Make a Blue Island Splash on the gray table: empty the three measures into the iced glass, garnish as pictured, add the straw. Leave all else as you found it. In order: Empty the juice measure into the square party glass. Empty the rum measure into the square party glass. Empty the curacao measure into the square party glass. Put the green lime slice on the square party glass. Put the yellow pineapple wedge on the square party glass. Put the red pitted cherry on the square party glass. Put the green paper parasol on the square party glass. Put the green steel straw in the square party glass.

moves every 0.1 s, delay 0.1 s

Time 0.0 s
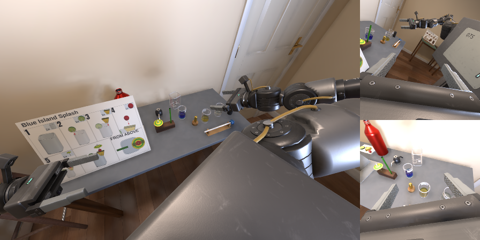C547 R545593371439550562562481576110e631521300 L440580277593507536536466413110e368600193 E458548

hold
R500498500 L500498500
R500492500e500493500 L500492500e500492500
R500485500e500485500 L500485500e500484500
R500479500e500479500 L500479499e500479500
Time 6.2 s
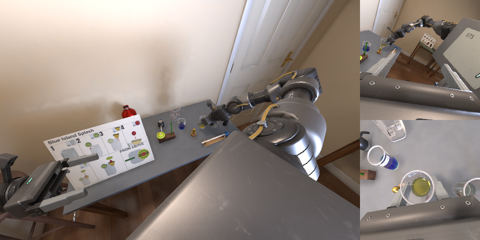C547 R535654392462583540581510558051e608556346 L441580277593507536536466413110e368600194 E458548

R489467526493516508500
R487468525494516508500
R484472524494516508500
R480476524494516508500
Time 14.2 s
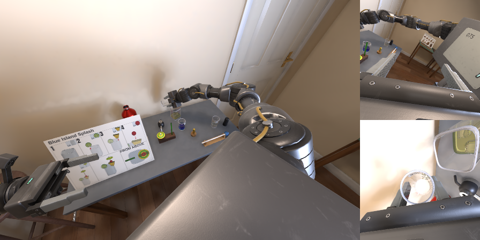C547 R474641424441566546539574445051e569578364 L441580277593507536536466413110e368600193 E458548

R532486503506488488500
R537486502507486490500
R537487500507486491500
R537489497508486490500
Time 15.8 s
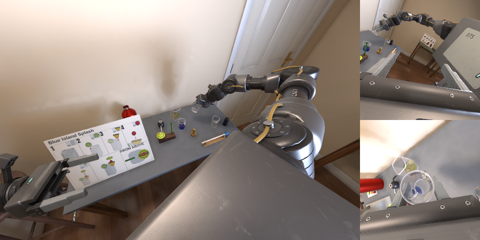C547 R527638406454581537588536530051e607555347 L441580277593507536536466413110e368600193 E458548

R515526477508486491500
R513529477508486490500
R511530477508486490500
R509531476508486490500
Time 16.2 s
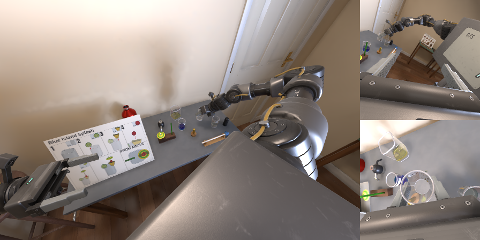C547 R533648397458582538585521549051e608555346 L441580277593507536536466413110e368600193 E458548

R509531478507487491500
R508531481506489492500
R506530485505491493500
R504525491503495496500
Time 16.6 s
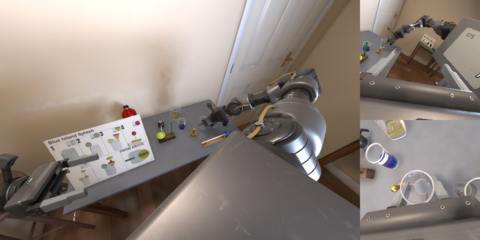C547 R537662388461584539575504565051e607559346 L441580277593507536536466413110e368600193 E458548

R502519496501498499500
R500510500
hold
hold
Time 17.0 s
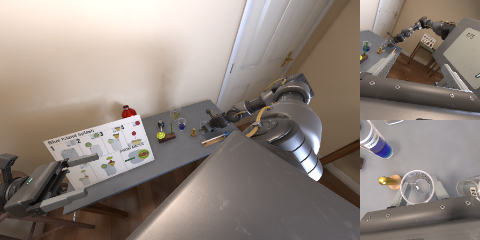C547 R538670386462584540572500569051e605564347 L441580277593507536536466413110e368600193 E458548

hold
R500501500500500500521
hold
hold
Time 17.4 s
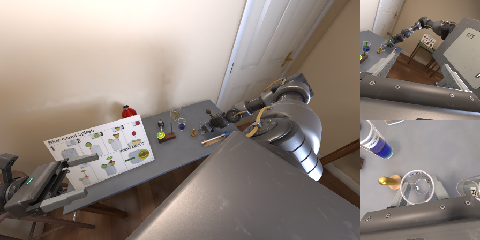C547 R538670386462584540572500569051e605564348 L441580277593507536536466413110e368600193 E458548

hold
R501496498500500500509
R509480490
R517462482
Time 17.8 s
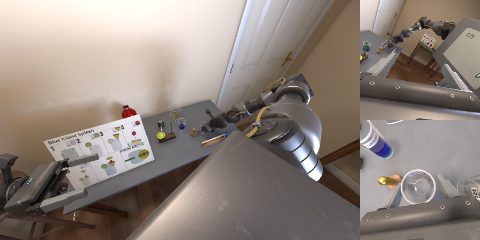C547 R538670386462584540572500569081e605564347 L441580277593507536536466413110e368600193 E458548

R521453477
R519455477e525462475
R512471486
hold
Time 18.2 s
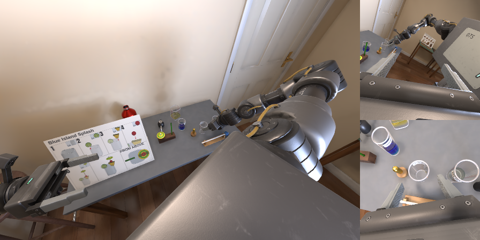C547 R546652377463584540572499569081e615548340 L441580277593507536536466413110e368600194 E458548

hold
hold
hold
hold
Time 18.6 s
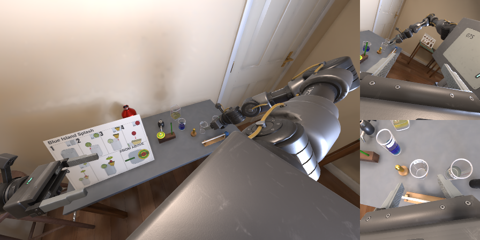C547 R547650376462584540572500569081e616546337 L441580277593507536536466413110e368600193 E458548

R500499498
R500499499
hold
hold
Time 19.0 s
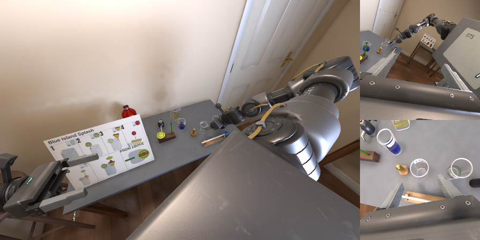C547 R547650376462584540572500569081e617546337 L441580277593507536536466413110e368600193 E458548

hold
R507499504500508500500
R514500509500515500500
R517500512500519500500
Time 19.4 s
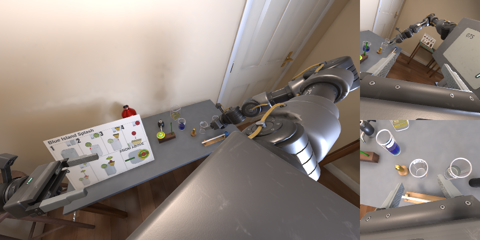C547 R549649377465584542577500564081e617545337 L441580277593507536536466413110e368600193 E458548

R517500512500519499500
R517500511500519499500
R517500511500519500500
R518500511500519500500
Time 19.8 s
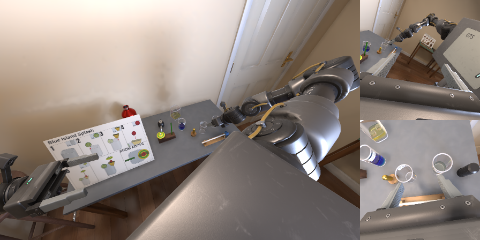C547 R556650382479584550592500540081e616546337 L441580277593507536536466413110e368600193 E458548

R518500511500519500500
R517500511500519500500
R516500510500518500500
R510500506500511499500
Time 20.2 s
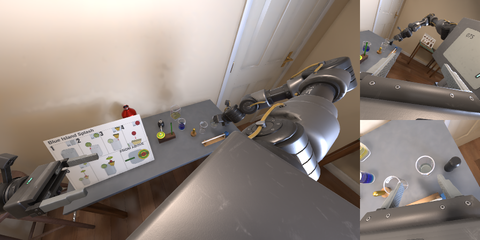C547 R562650386491584554599500516081e616546338 L441580277593507536536466413110e368600193 E458548

R504500502
hold
R500500500500500500500
hold
